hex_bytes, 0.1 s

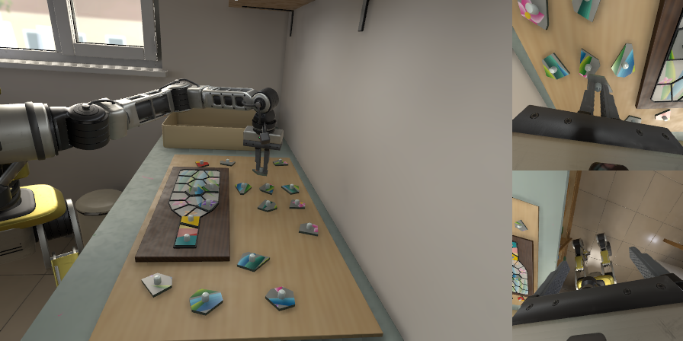R -505 99 283, 0 100 0, -80 0 -60, 110. L 41 351 855, 3 99 13, -98 0 21, 12. Base. Camera 431, 3 39 92, 100 -7 0

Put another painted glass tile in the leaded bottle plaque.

8008008008008008000009418E77D87C77FB647FFF800800800
